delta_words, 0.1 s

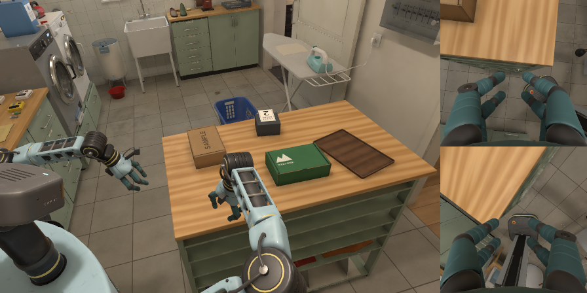R -36 691 565, -19 97 17, 74 26 -63, 45, tips 19 -30 131, 19 31 131, -19 30 131, -19 -31 131. L -348 694 711, 40 91 14, 33 -1 -94, 26, tips 19 21 131, 19 -21 131, -19 -21 131, -19 21 131. Base. Camera 1756, -5 62 79, 100 8 0

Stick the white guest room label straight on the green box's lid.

R near 1 open 1t500501499i500500500m500500500r500499500 L near 1 open 1t500500500i500501500m500500500r500501500 B499506495
